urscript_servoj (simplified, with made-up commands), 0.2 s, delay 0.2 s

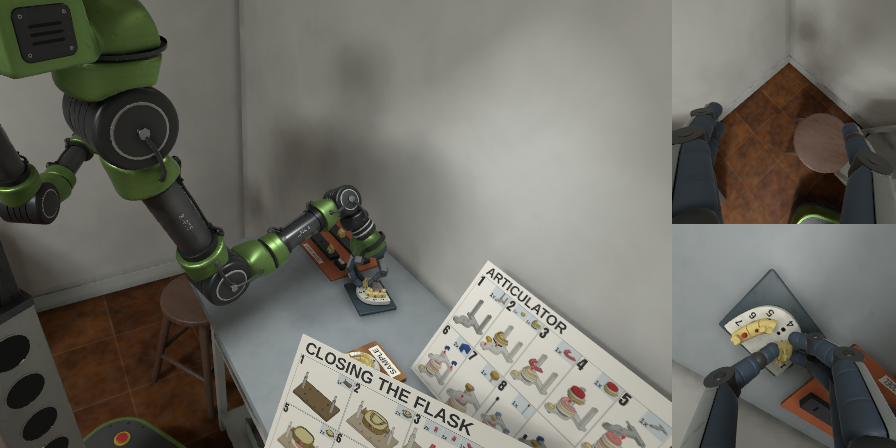R joints 17 15 88 -38 -80 -121, 558 -443 54, 1 -8 -100, -23 97 -8, 9, tips 0 -13 145, 12 13 146, -12 13 146. L joints 30 10 90 45 -81 58, 610 416 53, 57 20 -80, 21 -97 -9, 126, tips 0 75 145, 12 -74 147, -12 -74 147. Torso joints 699. Base. Camera -331 -768 849, 75 36 -56, 48 -87 9
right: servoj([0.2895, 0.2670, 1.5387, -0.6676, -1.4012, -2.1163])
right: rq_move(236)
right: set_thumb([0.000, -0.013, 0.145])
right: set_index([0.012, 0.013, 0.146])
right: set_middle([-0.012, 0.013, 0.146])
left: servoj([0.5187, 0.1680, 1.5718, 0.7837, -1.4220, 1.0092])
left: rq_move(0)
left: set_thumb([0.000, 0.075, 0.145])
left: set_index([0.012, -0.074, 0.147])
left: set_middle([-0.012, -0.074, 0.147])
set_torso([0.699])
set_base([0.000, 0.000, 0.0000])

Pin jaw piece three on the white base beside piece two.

right: servoj([0.2890, 0.2650, 1.5315, -0.6694, -1.3938, -2.1091])
right: rq_move(255)
right: set_thumb([0.000, -0.007, 0.143])
right: set_index([0.012, 0.007, 0.144])
right: set_middle([-0.012, 0.007, 0.144])
set_base([0.000, 0.000, -0.0003])
